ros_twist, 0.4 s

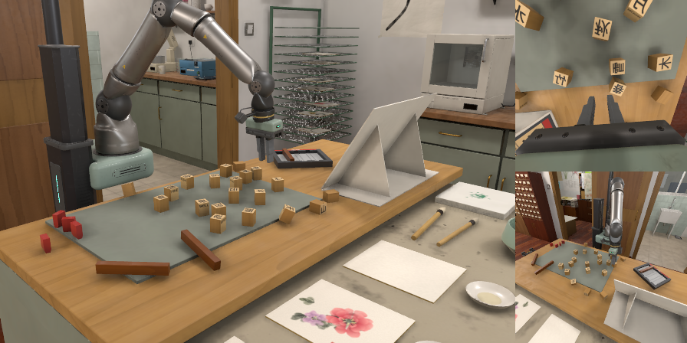R 246 -505 85, 10 -1 -99, 1 100 -1, 22. Base. Camera -757 -1398 468, 70 65 -30, 68 -73 1

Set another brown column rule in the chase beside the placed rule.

twist: {linear: {x: -0.242, y: -0.097, z: 0.001}, angular: {x: -0.01, y: 0.02, z: -0.96}}
gripper: {position: 0.022}
cmd_vel: {linear: {x: 0.000, y: 0.000}, angular: {z: 0.000}}
